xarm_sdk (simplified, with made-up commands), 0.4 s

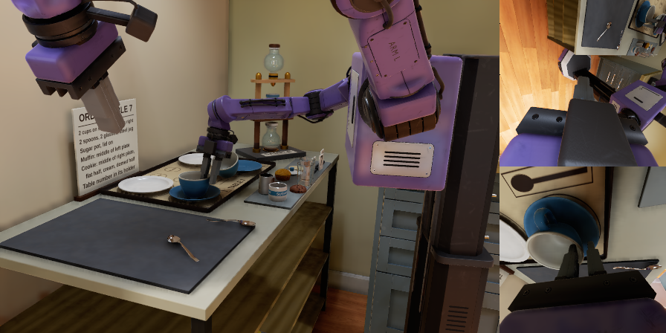R 517 -251 71, 16 23 -96, -97 22 -11, 20. L 458 481 368, -7 -53 -85, -22 -82 53, 0. Base. Camera 201 1000 464, 15 -95 -26, -99 -16 2
right.set_servo_cartesian([516.5, -250.5, 70.8, -173.7, 14.9, -100.9])
right.set_gripper_position(179)
left.set_servo_cartesian([457.7, 480.9, 367.9, 147.9, -3.6, -12.9])
left.set_gripper_position(0)
base.move(0.0, 0.0, 0.0)

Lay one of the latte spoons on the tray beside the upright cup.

right.set_servo_cartesian([510.1, -231.7, 110.3, -173.1, 13.4, -96.7])
left.set_servo_cartesian([457.6, 481.1, 368.0, 147.9, -3.6, -12.9])
left.set_gripper_position(3)
